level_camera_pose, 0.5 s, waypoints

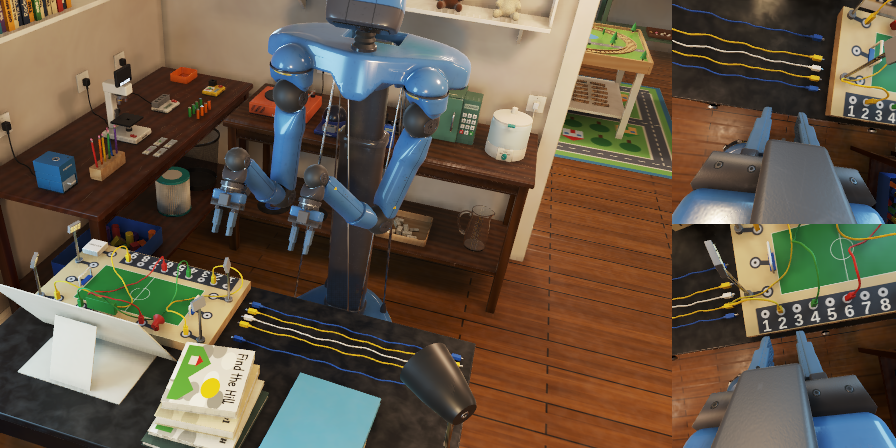R -263 1133 1652, -15 85 -51, -96 0 28, 35. L -24 1133 1582, -17 83 -52, -96 -2 30, 35. Base. Camera 1306, 4 55 84, 100 -8 0
R434783663485585449404500528035 L494783645483583448404498530035 B500500500

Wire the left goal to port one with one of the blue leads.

L494783646483583448404499529035 B497612500
